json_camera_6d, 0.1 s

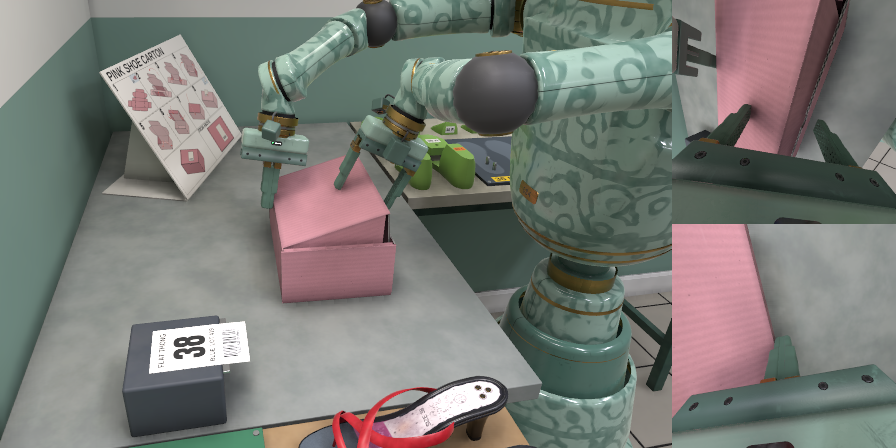R -122 -41 998, -16 96 25, -96 -9 -25, 0. L 50 -56 980, -45 82 36, 88 33 35, 88. Base. Camera 534, 3 -88 -47
{"right": {"position": [-0.122, -0.041, 0.998], "rotation": [0.215, 0.279, -0.936, -0.964, -0.093, -0.250], "gripper": 0.000}, "left": {"position": [0.050, -0.056, 0.980], "rotation": [-0.171, -0.472, 0.865, 0.876, 0.328, 0.353], "gripper": 0.088}, "base": [0.000, 0.000, 0.000]}

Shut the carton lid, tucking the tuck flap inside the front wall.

{"right": {"position": [-0.122, -0.041, 0.998], "rotation": [0.215, 0.280, -0.936, -0.964, -0.093, -0.249], "gripper": 0.000}, "left": {"position": [0.058, -0.041, 0.990], "rotation": [-0.171, -0.469, 0.866, 0.881, 0.321, 0.348], "gripper": 0.092}, "base": [0.000, 0.000, 0.000]}
